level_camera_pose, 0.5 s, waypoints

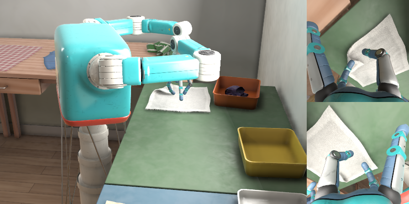R 109 656 1540, -1 100 0, -100 -1 -4, 31, tips 0 -23 123, 95 0 110, 0 22 123, -96 0 109. L 135 656 1784, 1 100 0, 100 -1 5, 30, tips 0 22 123, 96 0 108, 0 -21 123, -96 0 109. Base. Camera 1545, 0 42 91, 100 0 0
R527664635499600500400499496031t500500500i500500500m500500500r500500500 L534664696501600500600499505030t500500500i500500500m500500500r500500500 B500500500

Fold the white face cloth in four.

R527679635500600501400500495031i502500498 L534681695501600499600499505031i500500501m500499500
